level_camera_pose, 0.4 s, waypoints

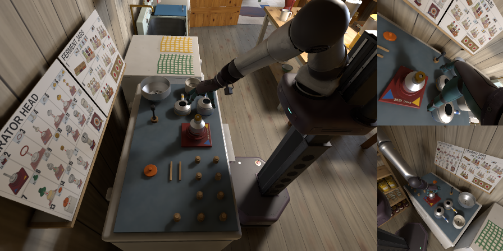R 83 613 644, -5 100 2, -99 -5 15, 96, tips 15 -13 123, 23 105 125, 6 106 125, -10 41 64, -22 39 60. Base. Camera 801, 3 77 64, 100 -4 0
R521653411495600502401495515096t500500500i500500500m500500500r500500500l500500500 B500500500

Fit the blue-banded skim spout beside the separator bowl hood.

R525654422494600496411493455096i500501500r500499502
